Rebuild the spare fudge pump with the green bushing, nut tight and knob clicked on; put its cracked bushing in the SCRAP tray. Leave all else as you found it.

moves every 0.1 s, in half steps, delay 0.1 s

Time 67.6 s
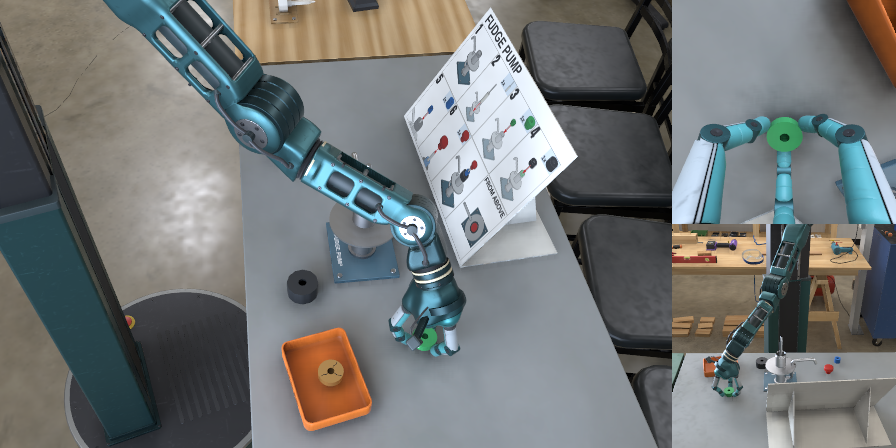C550 R542746395500600500443500582038t500472652i525514653m477513652e477659433

Rt500527486i467481478m530482480
Rt500520490i473484484m522487487
R500490500t500523489i470482481m525486485e502488499
R500474500t500526486i466480477m528484481e502472499
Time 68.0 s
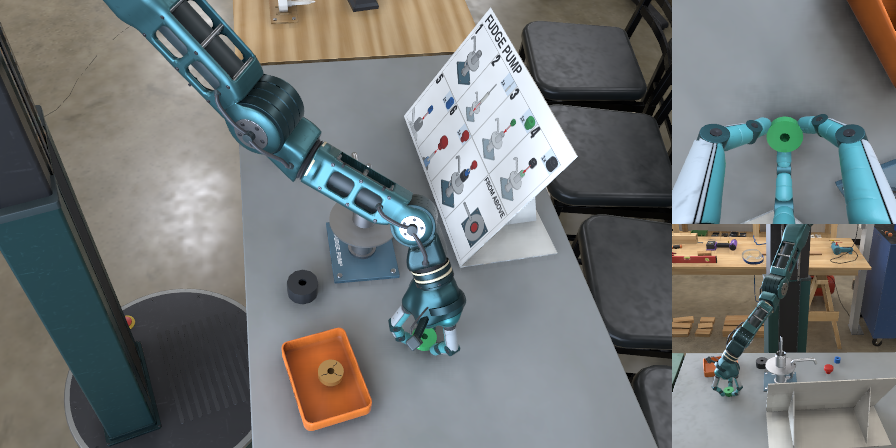C550 R542746395500600500443500582034t500474651i523514652m480511650e477659433

R500462500t500529484i463478473m531482478e502460499
R500464500e500464500
R500478500e500476500
R500492500i463478473
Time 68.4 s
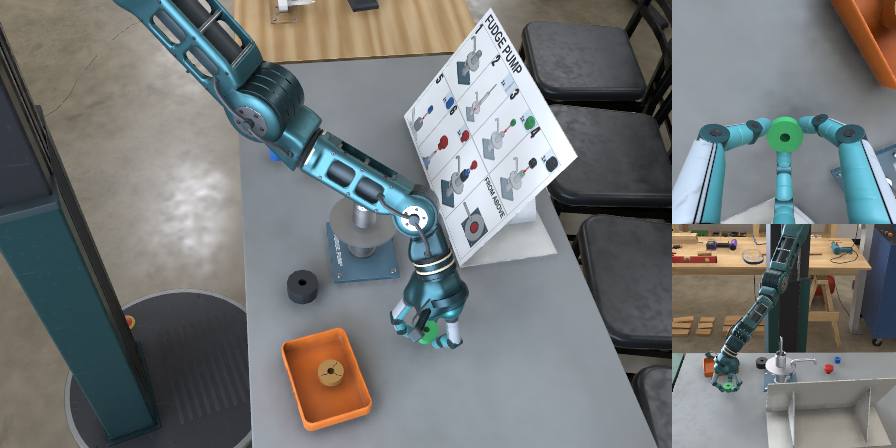C550 R542739395500600500443500582033t500475651i523514651m481511650e477653433

hold
hold
hold
R499496503
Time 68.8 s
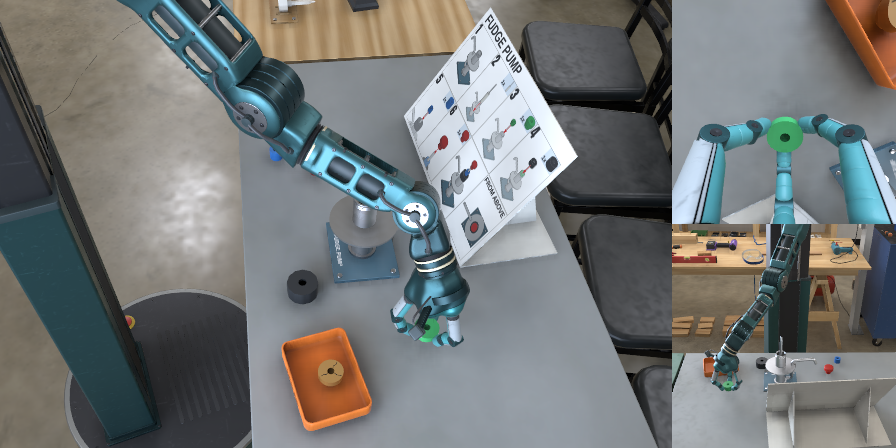C550 R542739394500600500443500582033t500475651i523514651m481511650e477652433

R502482511497498492500
R507466522495496484500
R508446535491494475500i464477473m531483479
R511430543489492469500i464477473m531483479
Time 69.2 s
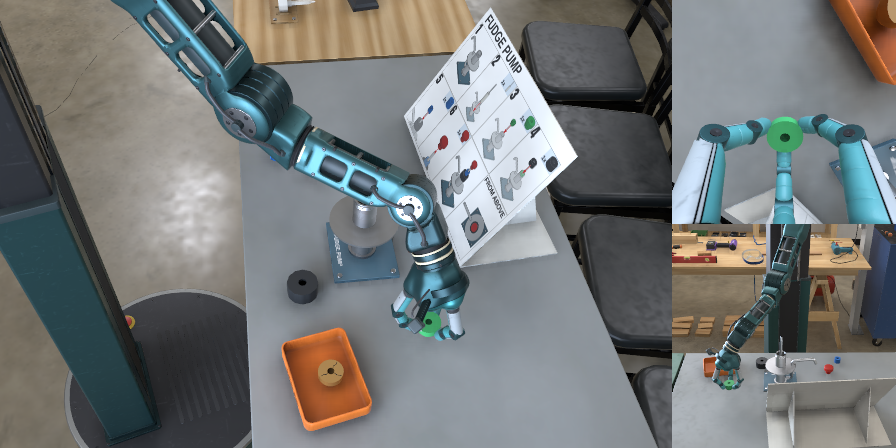C550 R543734397507600497442507581033t500475651i523514651m481511650e467661439

R510422548489492464500i464477473m531483479
R514416551490490462500i464477473m531483479
R515416552488490460500i464477473
R516416551487490461500i464477473m531483480
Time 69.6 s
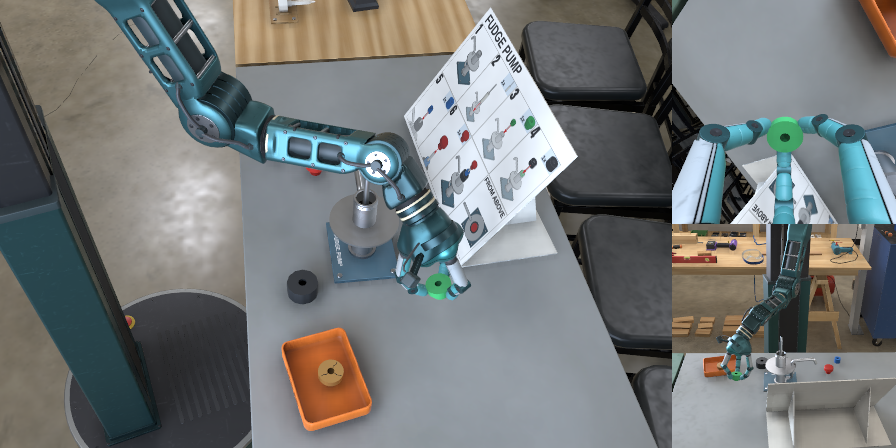C550 R546719406530595491441526577033t500475651i523514651m481511650e456668446

R516416551487492461500i464477473m531483480
R517414553488492460500i464477473m531483480
R516416551488490460500i464477472m531483479
R516418551487490461500i464477472m531483479
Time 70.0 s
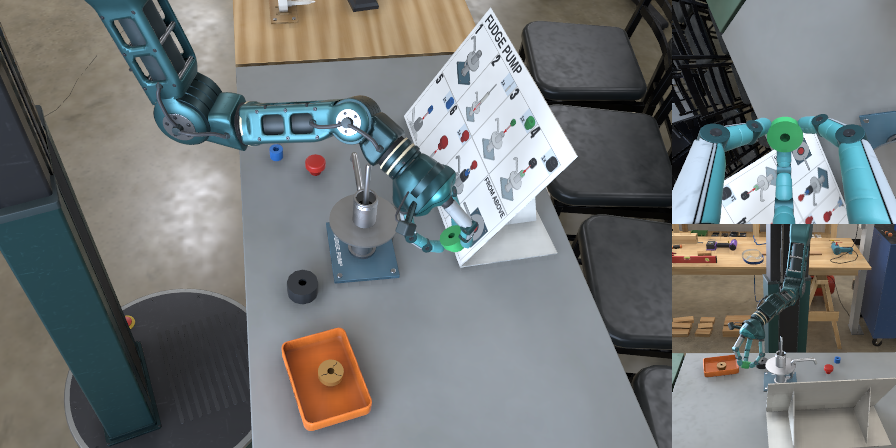C550 R550701416555582485447549570033t500475651i523514651m481511650e445673452

R515430542489492464500i464476472m531483479
R513446535492494472500i464476473m531484479
R509466521495496484500i464476472m531484479
Ri464476472m531484479
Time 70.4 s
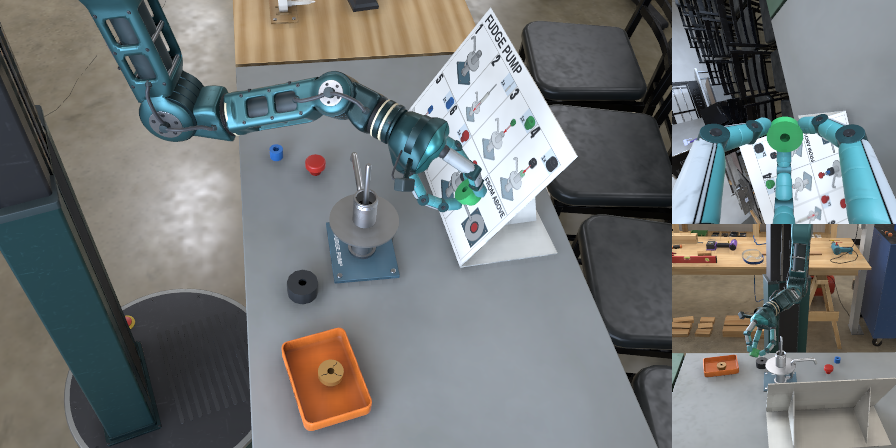C550 R553685426575563482458567561033t500475651i523514651m481511650e438674455

Ri464476472m531484479
Ri464476472m531484479
Ri464476473m531484480
Rt501528484i464476473m531484480
Rt501528484i464476472m531484480 B499500500
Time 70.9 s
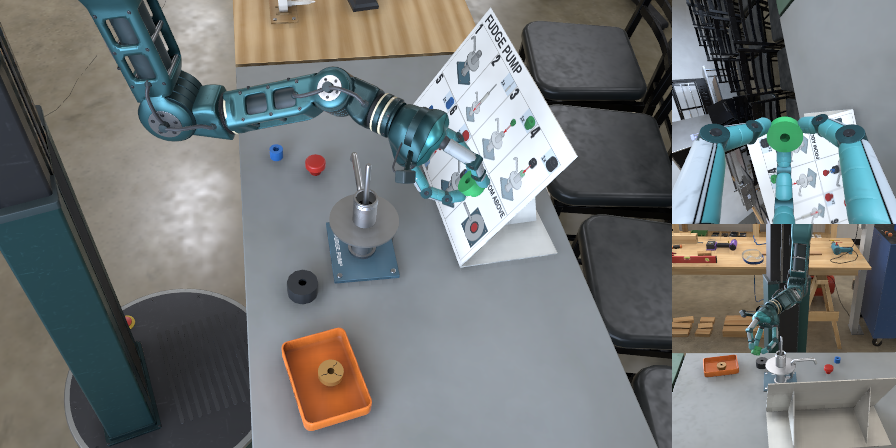C550 R554684426576562482459568561033t500475651i523514651m481511650e438674455

Rt501528484i464476472m531484480 B491500500
Rt501528484i464476472m530484480 B477500500
Rt501528484i464476472m530484480 B462500500
Rt501528484i464476472m530484480 B450500500
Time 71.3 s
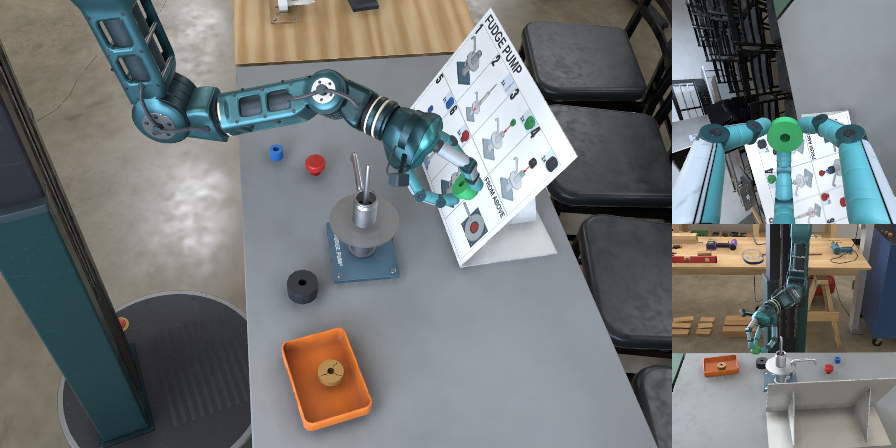C550 R548685424576563482458567561033t500475651i523514651m481511650e431674452

Ri464476472m530484481 B442500500
Ri464475472m530484481 B439500500
Ri464475472m530485481 B441500500
R504502502i464475472m530485481 B448500500
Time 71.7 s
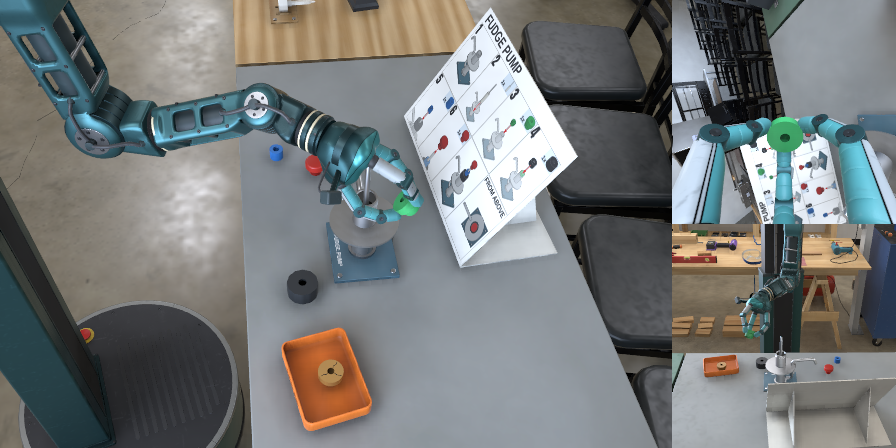C550 R523684414576562483459568561033t500475651i523514651m481511650e408674443

Ri464475472m530485481 B459500500
R504502502500500500500i464475472m530485481 B473500500
Rt501528484i464475471m530485481
Rt501528484i464475471m530485481
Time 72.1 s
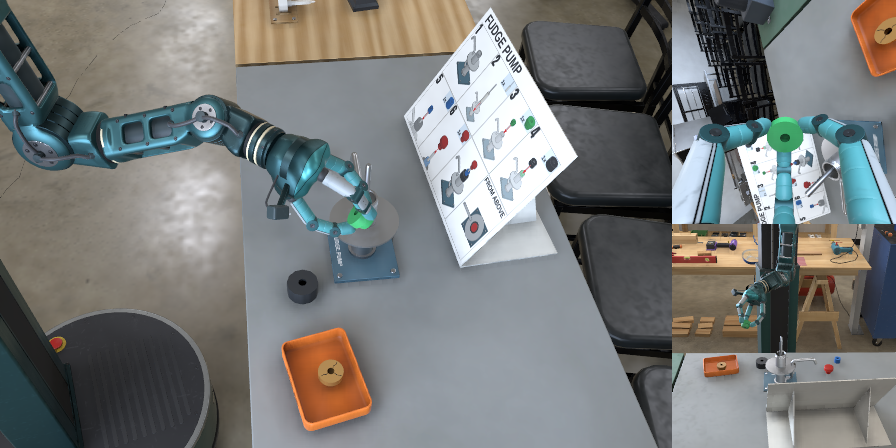C550 R511684409577562483459568561033t500475651i523514651m481511650e397674438

Rt501528484i464475471m530485481
Rt501528484i464475471m530485481
Rt501528484i464475471m530485481
Ri464475472m530485482
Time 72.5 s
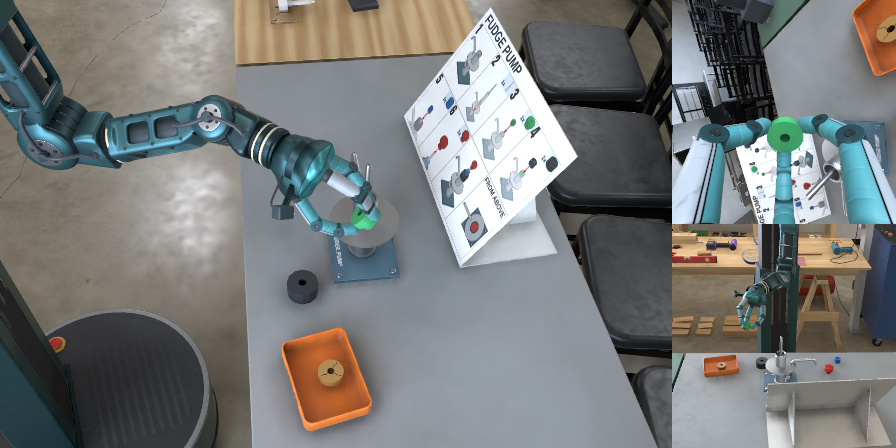C550 R513685410576563482459568561033t500475651i523514651m481511650e397674438

Ri464475472m530485482
Rt501528484i464475471m529485481
Rt501528484i464475471m530485481
R504502502t501528484i464475471m530485481
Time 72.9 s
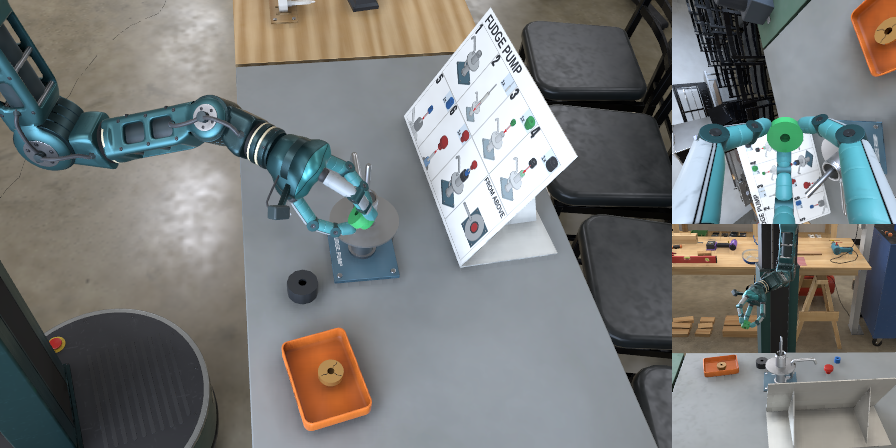C550 R512684409576562483459568561033t500475650i523514651m480511651e397674438

Rt501528484i464475471m529485481
R500496507502498506500i464475472m529486482
R501494523503496519500i464475472m529486482
R507492543503492534500t501528484i464475471m529486482
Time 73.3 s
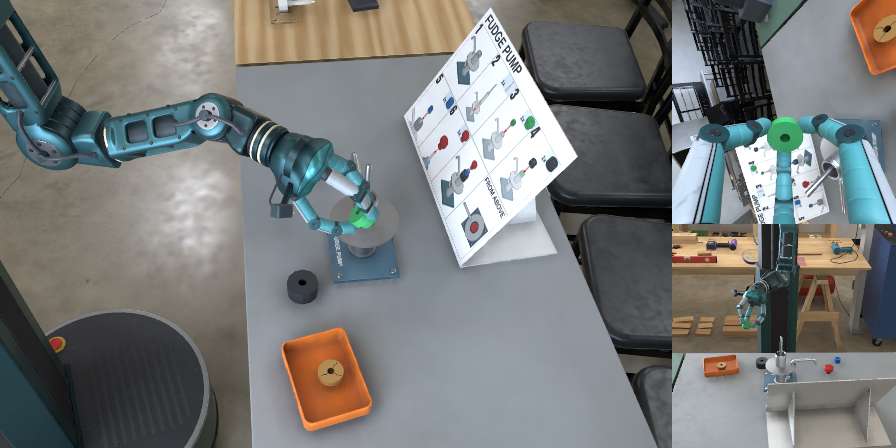C550 R512684412573567484454564561033t500475650i523514651m480511651e399674438

R513492561504488547500t501528484i464475471m529486482
R515490571504484554500t501528484i464475471m529486482
R514490574505484556500t501528484i464475471m529486482
R512490573505484556500t501528484i464475471m529486482
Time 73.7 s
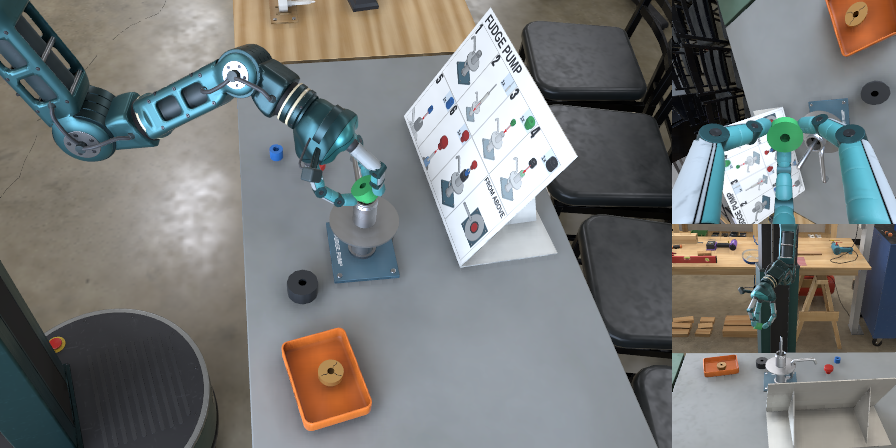C550 R514683425546589492429541557033t500475650i523513651m480511651e416668440

R512490571505484556500t501528484i464475471m529486482
R512492566504486554500t501528484i464475471m529486482
R511498557505488549500t501528484i464475471m529486482
R508510542505490537500t501528484i464475471m529486482
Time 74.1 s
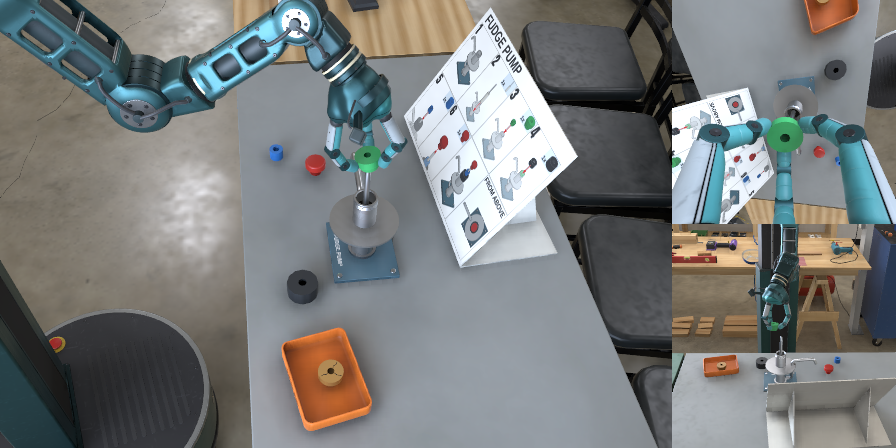C550 R515682438514599498415513551033t500475650i523513651m480511651e432659443

R503526527501494521500t501528484i464475471m529486482
R500530514501498509500t501528484i464475471m529486483
Rt501528484i464475471m529487483
Rt501528484i464475471m529487483
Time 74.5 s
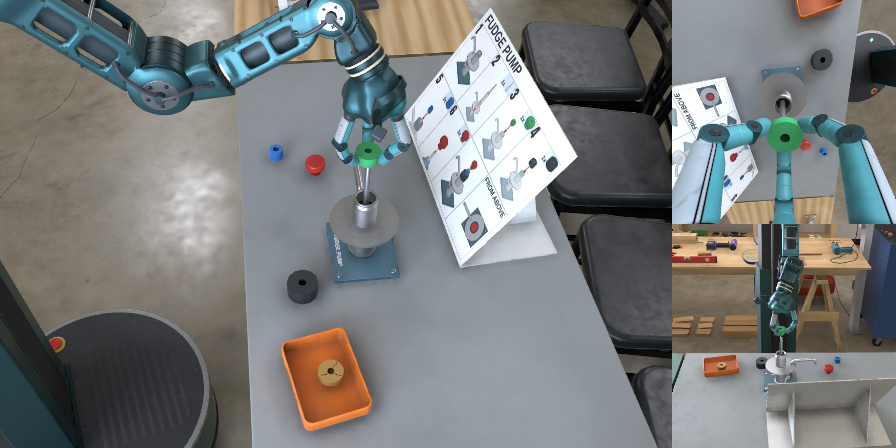C550 R516687443499600500412499548033t500475650i523513651m480511651e439653446

Rt501528484i464475471m529487483
Rt501528484i464475471m529487483
R501506502t501528484i464475471m529487483
R500518504t501528484i464474471m528487483
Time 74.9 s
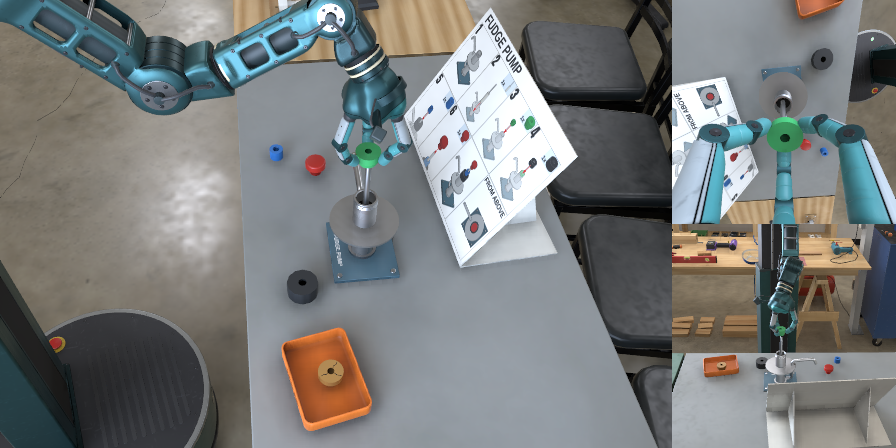C550 R516687443500600500412500548033t500475650i523513651m480511651e439653446

R499534503t501528484i464474471m528487483
R498546501t501528484i464474471m528487483
R500562500t501528484i464474471m528487483
R500578500t501528484i464474470m528487483
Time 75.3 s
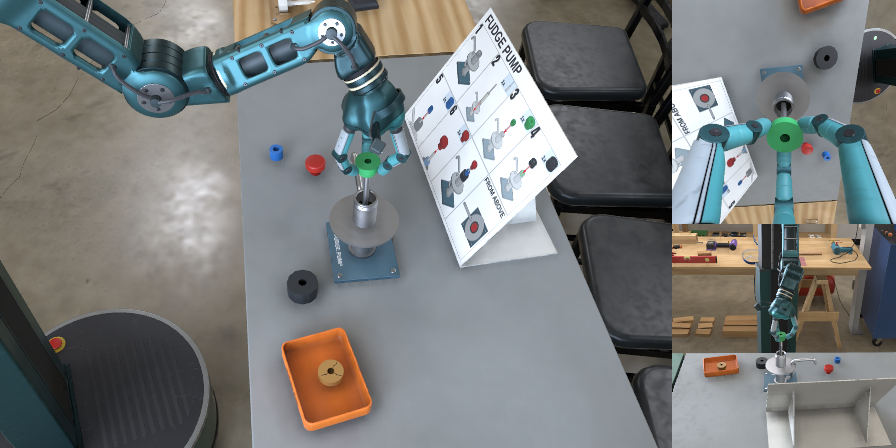C550 R516696444500600500412500548033t500475650i523513651m480511651e437655446

R500576500t501528485i464474471m528487484
R497562499t501528485i464474471m528487484
R497546499t501528484i465474471m528487483
R499534498t501528484i464474470m528487483
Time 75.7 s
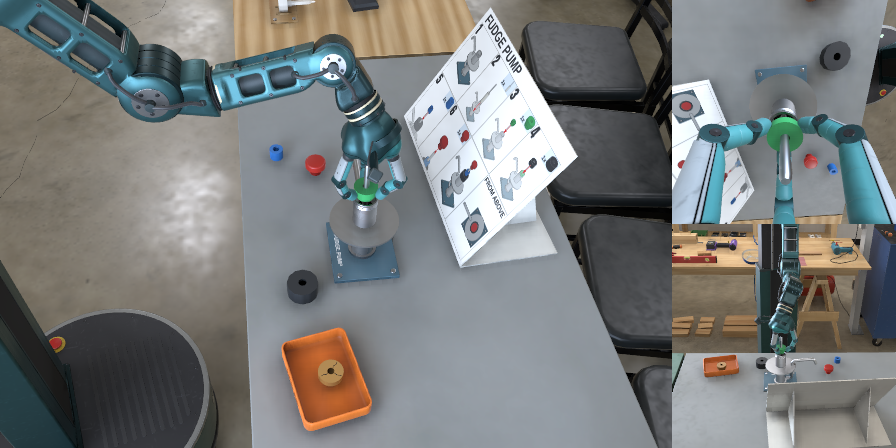C550 R516710444500600500412500548033t500475650i523513651m480511651e435656446

R499522498t501528485i464474471m528487484
Rt501529484i465474471m528487483
R497506499t501528485i465475472m528487484
Rt501528485i465475472m528487484
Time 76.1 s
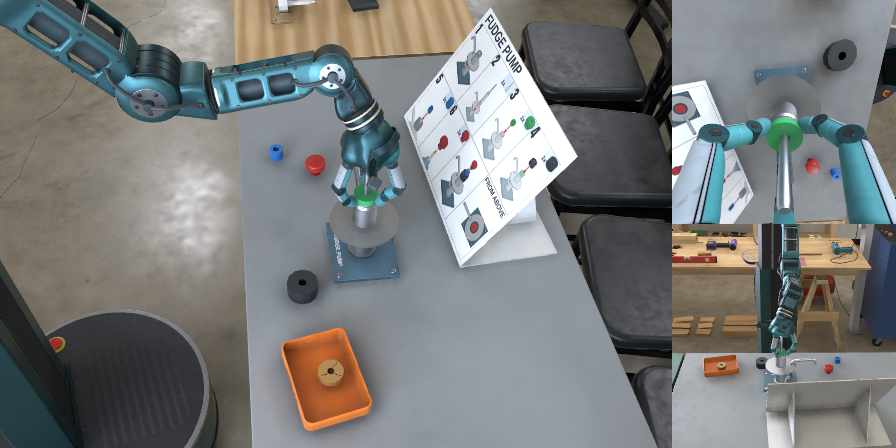C550 R516712444500600500412500548033t500475650i523513651m480511651e435656446

Rt501528485i465475472m528487484
R502500499500500500500t501528485i465474472m528488484
Rt501528485i465474472m528488484
Rt501529484i465474472m528488484
Rt501529484i465474471m528488484
Rt501529484i465474471m528488484
Rt501528484i465474471m528488484
Rt501528484i465474471m528488484
Rt501529484i465474471m528488484
Rt501529484i465474471m528488484
Rt501529484i465474471m528488484
R500500500t501528484i465474471m527488484
Rt501528485i465474472m527488485
Rt501523488i470480479m523490488
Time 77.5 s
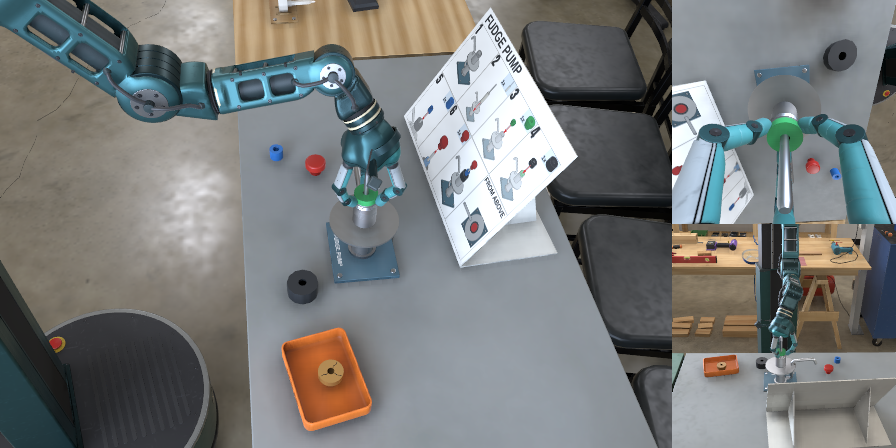C550 R516712444500600500412500548033t500475650i523513651m480511651e435656446

R499504498t500509496i488491494m509496496
R497506499500502500500t500499500i500500501m500500501
Rt500499500i501500500m499500500
R497508499t500499500i501501500m499501500
Rt500499500i501501500m498501500
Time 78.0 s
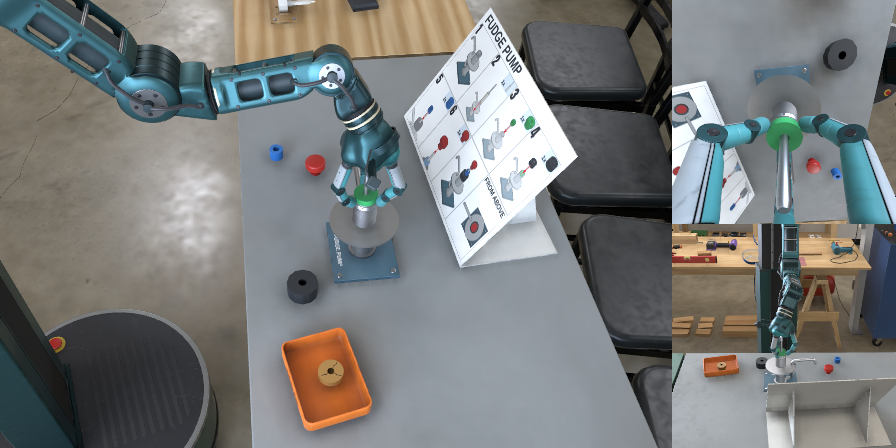C550 R516712444501600500413501548038t500472651i525514652m478512652e435657446

R499500498t500496500i504502500m495503500
R499476498500498500500t500487501i510506500m487508500
R500448500t500483501i511507500m485509500
R500424500t500490501i509505501m489506501
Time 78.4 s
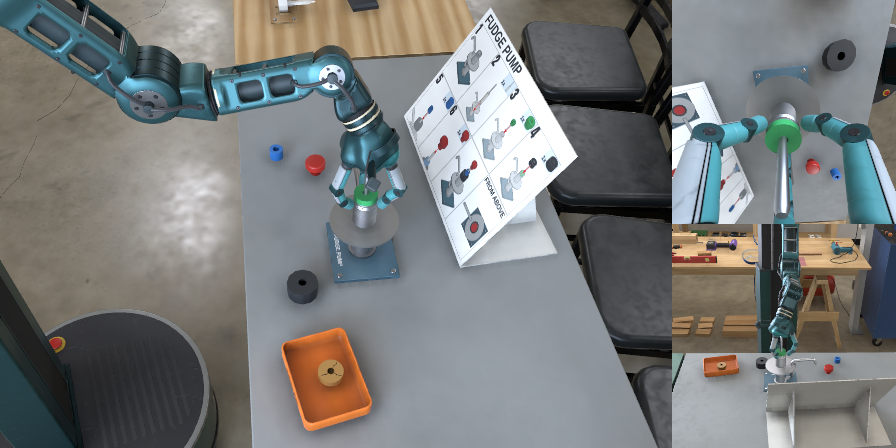C550 R516711444500600500412500548049t500467651i529517652m473516652e435657446

R500414500
R500410500
R499418498
R489450490499502503500
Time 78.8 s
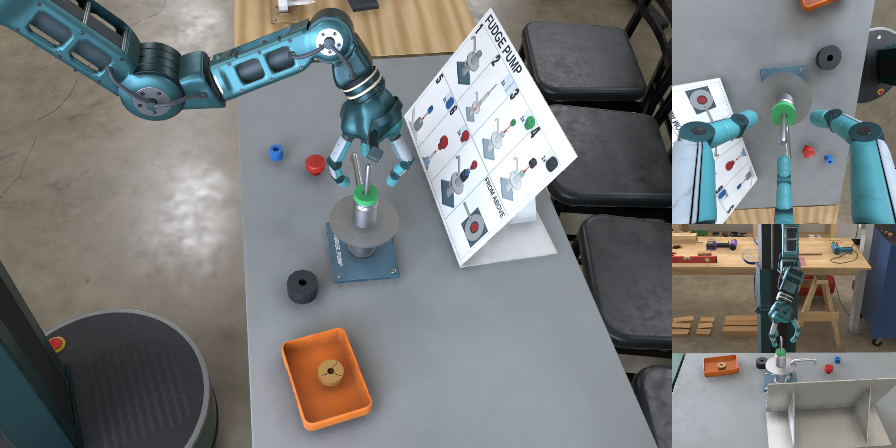C550 R516694444501600500412501548070t500456652i537522653m462522653e437655446

R477492479499504503500
R462540467501508502500
R453572457500508500500
R449590450500508500500
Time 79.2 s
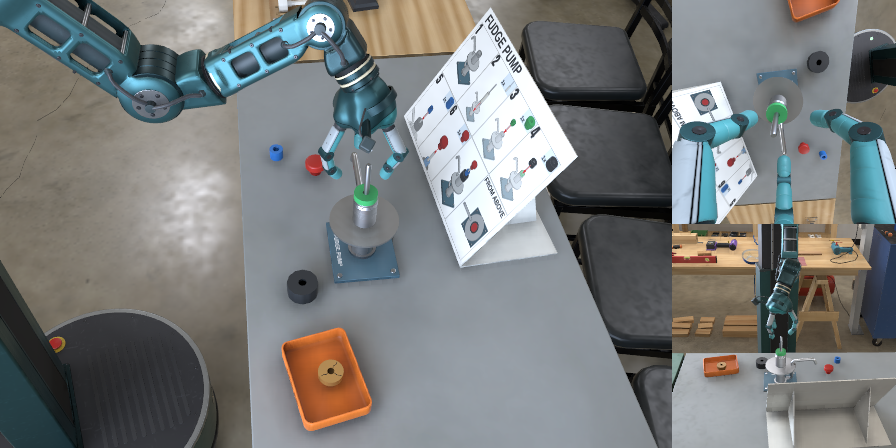C550 R510693439500600500414500551070t500457652i538522653m462522653e431659443

R449592450500510500500
R448592453500510500500
R448594453500510500500
R448594453500508500500
